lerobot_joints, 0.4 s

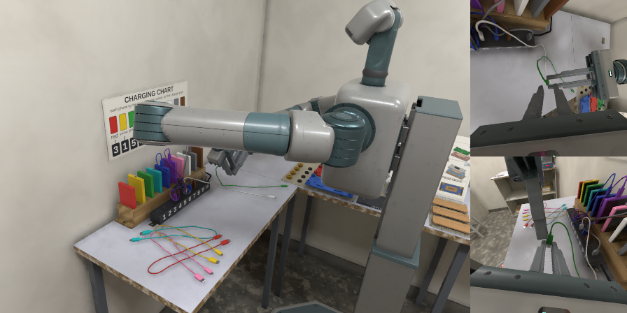R joints 60 51 -82 111 -71 38 -36, 520 -68 135, -1 83 -56, 96 -16 -25, 15. L joints 92 29 -111 116 -95 37 -94, 510 -39 160, 0 -56 -83, 0 -83 56, 26. Torso joints 765. Base. Camera -51 961 733, 44 -80 -41, -86 -50 6
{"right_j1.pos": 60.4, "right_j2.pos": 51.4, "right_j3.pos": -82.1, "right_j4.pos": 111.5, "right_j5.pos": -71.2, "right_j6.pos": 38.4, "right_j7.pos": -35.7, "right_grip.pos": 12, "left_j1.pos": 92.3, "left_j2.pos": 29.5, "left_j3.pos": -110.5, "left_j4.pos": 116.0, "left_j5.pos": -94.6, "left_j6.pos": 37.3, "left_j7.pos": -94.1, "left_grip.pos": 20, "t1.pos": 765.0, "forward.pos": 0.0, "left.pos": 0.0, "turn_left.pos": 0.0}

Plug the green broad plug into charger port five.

{"right_j1.pos": 60.4, "right_j2.pos": 51.5, "right_j3.pos": -82.0, "right_j4.pos": 111.5, "right_j5.pos": -71.2, "right_j6.pos": 38.4, "right_j7.pos": -35.7, "right_grip.pos": 0, "left_j1.pos": 91.2, "left_j2.pos": 28.3, "left_j3.pos": -110.2, "left_j4.pos": 112.4, "left_j5.pos": -92.4, "left_j6.pos": 37.2, "left_j7.pos": -97.5, "left_grip.pos": 20, "t1.pos": 765.0, "forward.pos": 0.0, "left.pos": 0.0, "turn_left.pos": 0.0}
